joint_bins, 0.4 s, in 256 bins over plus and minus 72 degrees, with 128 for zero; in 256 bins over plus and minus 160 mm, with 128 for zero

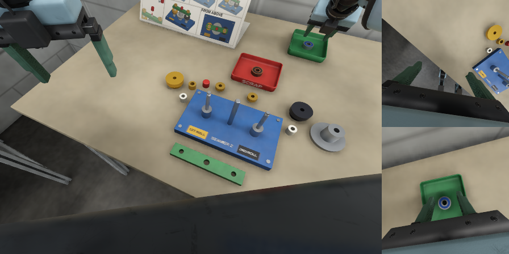R joints 127 46 -106 55 -102 61 47, 720 -513 49, 42 -27 -87, -53 -85 1, 53. L joints 140 39 -88 108 -72 98 -110, 469 165 185, 0 0 -100, 0 -100 0, 110. Torso joints 340. Camera 202 -8 403, 50 -6 -86, -13 -99 0

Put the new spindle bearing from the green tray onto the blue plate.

127 128 127 131 126 128 132 123 128 128 128 128 128 128 128 255 128
